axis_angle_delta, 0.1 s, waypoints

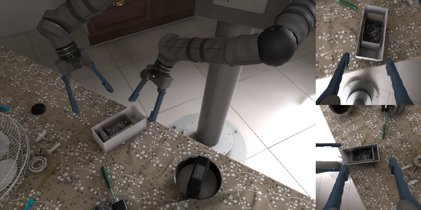R 547 -353 179, 16 40 -90, 88 -47 -5, 117. L 442 -226 69, 46 -26 -85, -49 -87 0, 107. Camera 1029 70 871, -60 -24 -77, -37 93 0

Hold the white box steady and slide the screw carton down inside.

right position: 0.0 0.1 -0.1; rotation: -0.61 -0.77 0.17 0.5
left position: -4.2 8.2 7.7; rotation: -0.24 0.89 0.38 0.6
